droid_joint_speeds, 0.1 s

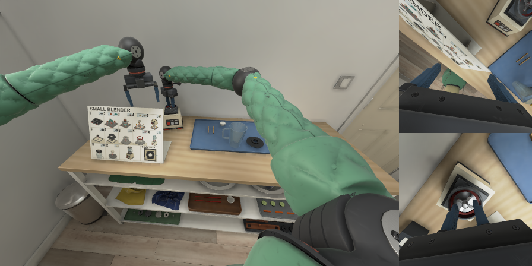R joints 97 27 -102 61 -80 85 -87, 1020 -223 169, 0 0 -100, -87 -49 0, 34. L joints 95 20 -79 90 -86 103 -109, 798 -56 320, 0 0 -100, 0 -100 0, 110. Torso joints 704. Base. Camera 147 -39 596, 71 -34 -62, -42 -91 0

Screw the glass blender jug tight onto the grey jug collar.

[0.20, 0.03, -0.14, 0.09, 0.16, 0.03, 0.02, 0.69, -0.01, 0.01, 0.00, 0.02, -0.01, -0.01, 0.01, 0.00, 0.008, 0.000, 0.000, 0.00]
